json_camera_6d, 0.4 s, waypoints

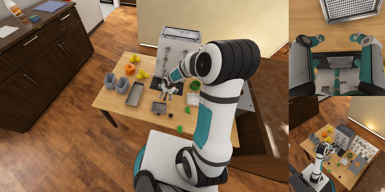R 188 -30 903, 9 30 95, -29 -90 32, 113, tips 0 -64 147, 62 -20 147, 38 52 146, -38 52 146, -62 -20 147. Base. Head 16 58. Camera 815, 0 -53 -85
{"arm": {"position": [0.188, -0.030, 0.903], "rotation": [-0.954, 0.300, -0.002, -0.285, -0.904, 0.317], "gripper": 0.113, "thumb": [0.000, -0.064, 0.147], "index": [0.062, -0.020, 0.147], "middle": [0.038, 0.052, 0.146], "ring": [-0.038, 0.052, 0.146], "little": [-0.062, -0.020, 0.147]}, "base": [0.000, 0.000, 0.000], "head": [0.280, 1.013]}

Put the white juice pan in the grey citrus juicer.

{"arm": {"position": [0.235, -0.009, 0.892], "rotation": [-0.986, 0.110, 0.127, -0.050, -0.914, 0.403], "gripper": 0.084, "thumb": [0.000, -0.053, 0.147], "index": [0.045, -0.015, 0.147], "middle": [0.027, 0.037, 0.146], "ring": [-0.027, 0.037, 0.146], "little": [-0.045, -0.014, 0.147]}, "base": [0.000, 0.000, 0.000], "head": [0.280, 1.013]}
